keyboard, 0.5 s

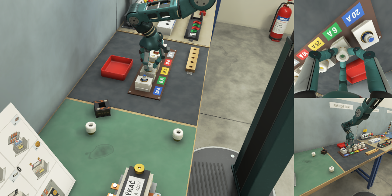R 61 679 1073, 0 100 0, -98 0 -20, 29, tips 0 -24 152, 19 11 152, -20 11 152. Base. Camera 749, 5 62 78, 100 -8 0

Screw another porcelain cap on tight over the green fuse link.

> s1 e59 x15
